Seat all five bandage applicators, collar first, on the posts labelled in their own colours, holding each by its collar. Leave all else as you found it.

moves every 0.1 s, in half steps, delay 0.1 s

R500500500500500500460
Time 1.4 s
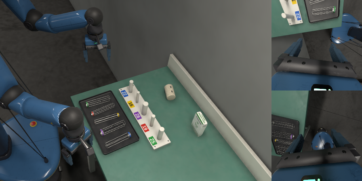C550 R467739370503600500438502421094e400706408 L474723483505600496401504487094e400691508

R503500503500504500460 L503494503500500497500
R507498505503512500460 L505484509499498493500
R517498514506528501460 L514470523496494483500
R533498527510546500465 L526454538494490471500
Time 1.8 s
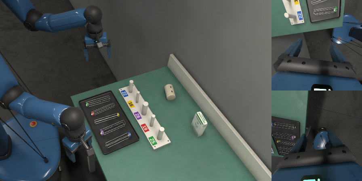C550 R468739371503600502433503426064e401706408 L475720484509600496401508486094e400692508

R549498540513562500500 L539442556494486461500
R562496550516574500500 L549432571492484452500
R569496555517582499500 L555438579491484448500
R570498556517586499500 L556450581492484447500
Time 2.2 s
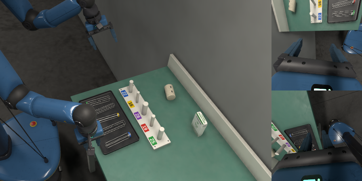C550 R480738380506599510406509468036e407704407 L484707497540591493411537474094e395696514

R570498556518586500500 L553468576493484451500
R572496555518584500500 L545488567493486457500
R572502555517584499500 L535500552495488465500
R570512556517586499500 L522504533496492477500
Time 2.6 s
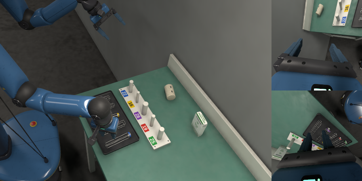C550 R496738392514598516406508532036e414702408 L495702513569572494432563463094e387701521

R565532553517580499500 L513504515498496488500
R558552545514570498500 L504502505499498496500
R544564534512554498500
R528566521509534498500
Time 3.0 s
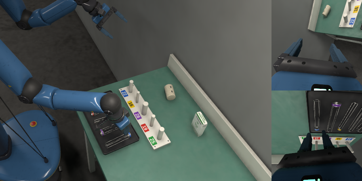C550 R510747404524596516438502578036e418700412 L497702516575566496438568460094e384702523

R513556510504518499500
R504536502
R499518498499502498500
R499506498
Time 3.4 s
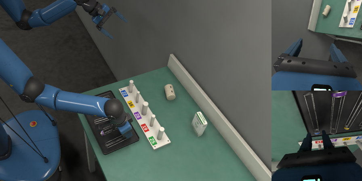C550 R513757406526595516448500585036e419700413 L497702516575566496438568460094e384703523

hold
hold
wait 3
R500512500
R501526502
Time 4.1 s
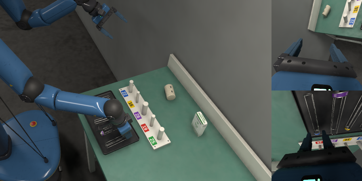C550 R512758406527595516448500586036e419700413 L497702516575566496438568460094e384703523

R503534503
R504532505
R503524503
R503514500
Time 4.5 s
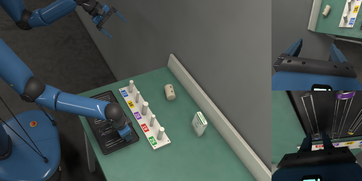C550 R513764406526595516448500586036e420699413 L497702516575566496438568460094e384703523

R501506502
hold
hold
R499500498500500500484
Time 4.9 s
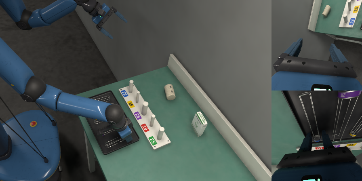C550 R513766407526595516448500586036e420699413 L497702516575566496438568460094e384703523

hold
hold
R500498500
hold
hold
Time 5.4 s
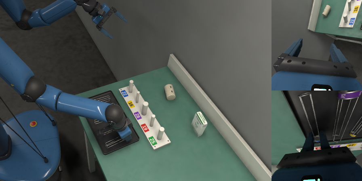C550 R513766406526595516448500586024e420699413 L497702516575566496438568460094e384703523

R500500500500500500495
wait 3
R500488503500498500500
R499472506497494500500
R501450517486486499500
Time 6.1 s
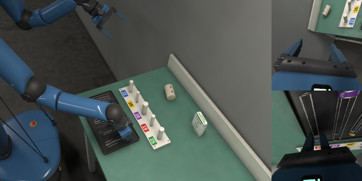C550 R513765407526595516447500585024e420699413 L497702516575566496438568460094e384703523

R503430532473476496500
R502414550461466496500
R501410561451456497500
R504424567445450494500
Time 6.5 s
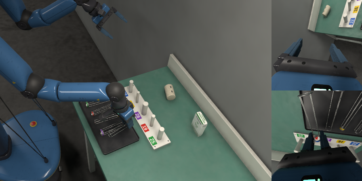C550 R514749415527596499431521569024e418700418 L497702516575566496438568460094e384703523

R505444569442448493500
R505468569442448493500
R505486569442448493500
R505496569442448493500
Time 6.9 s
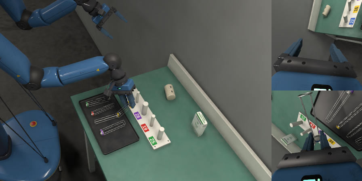C550 R515738432540586468413547516024e415702431 L497702516575566496438568460094e384703523

R505498571442448493500
R505500571444446492500
R503500570445446494500
R502500568444448495500
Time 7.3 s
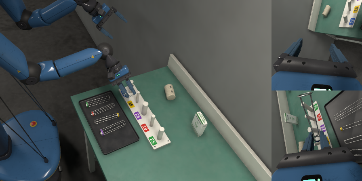C550 R516738445558569456418547467024e411703437 L497702516575566496438568460094e384703523

R505498569444448492500
R505500569444448492500
R505500569445448494500
R504502561451452494500
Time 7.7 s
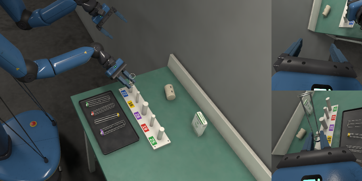C550 R517738461578545458443526422024e406704440 L497702516575566496438568460094e384703523

R502504553456460495500
R502504537469472494500
R502504522482482497500
R500502510
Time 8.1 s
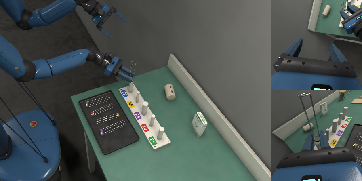C550 R518739471590531469467502406024e403704441 L497702516575566496438568460094e384703523

hold
hold
R499500498500500500500
hold
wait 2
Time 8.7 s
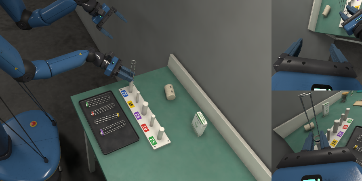C550 R518739472590531471469500405024e402705441 L497702516575566496438568460094e384703523

R500506500
R498512501
R498512501
R500510500
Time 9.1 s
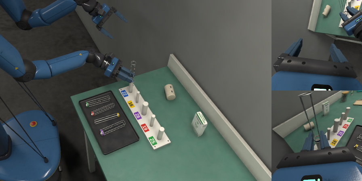C550 R517741472590531470469500405024e403704441 L497702516575566496438568460094e384703523

R500510500
R500514500
R500520500
R500526500
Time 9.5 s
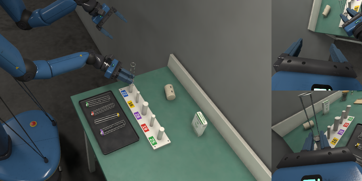C550 R518744472590531470469500405024e403704442 L497702516575566496438568460094e384703523

R500532500
R500540500
R498544501
R498544501
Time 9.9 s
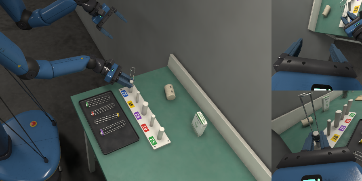C550 R518753472590531470469500405024e407702444 L497702516575566496438568460094e384703523

R499542498
R500538500
R500528500
R500516500
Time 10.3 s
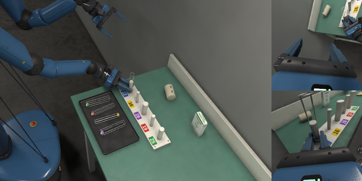C550 R518760472590531470469500405024e410700447 L497702516575566496438568460094e384703523

hold
R497502500
R497500500
hold
R500500500500500500514
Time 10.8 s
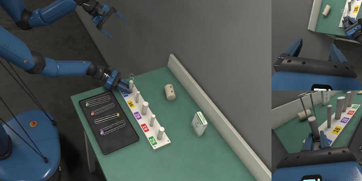C550 R517762472590531471469500405024e412699449 L497702516575566496438568460094e384703523

hold
hold
hold
hold
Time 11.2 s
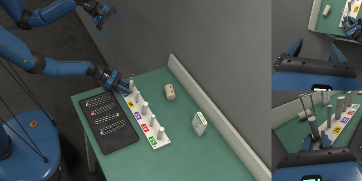C550 R518762472590531471469500405037e412699449 L497702516575566496438568460094e384703523

hold
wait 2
R490490503503500500500
R475476508506504501500
R453460513514514501500
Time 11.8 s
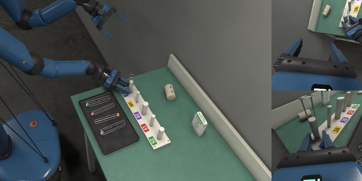C550 R515760473590532470468502405038e408701447 L498702516575566496438568460094e384703523

R437452516526524500500
R437460506540538501500
R448474491549548503492
R468488474555554504500
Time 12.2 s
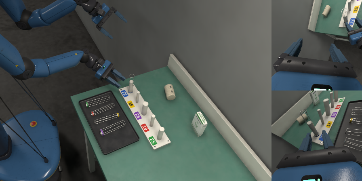C550 R502751474580543458445526421038e400704444 L497702516575566496438568460094e384703523

R484498459558556504500
R493500448559556503500
R497500446559556503500
R498500444558556504500
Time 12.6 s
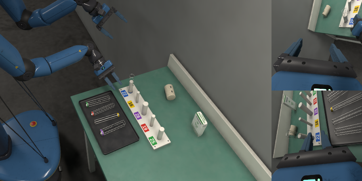C550 R500751464559566454420550468030e402705441 L498702516575566496438568460094e384703523

R497498446558556504500
R497498446558556504500
R497500446558554504500
R498500447558554504500
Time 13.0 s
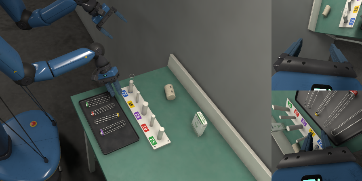C550 R499751453542584465416550520030e404705437 L497702516575566495438568460094e384703523

R498500447558556504500
R497500446558556504500
R495500447557552502500
R496502454552548503500
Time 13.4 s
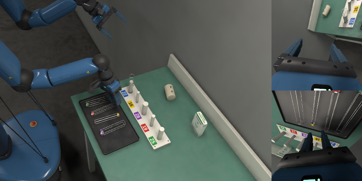C550 R498751440529596494438523575030e404706427 L497702516575566495438568460094e384703523

R498506460545542501500
R500518472531530500500
R499528483518518500500
R499524493508508501500
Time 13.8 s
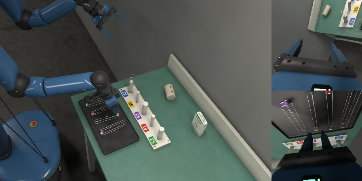C550 R498754434528595511457502590030e402707423 L497702516575566496438568460094e384703523

R499518498
hold
hold
hold
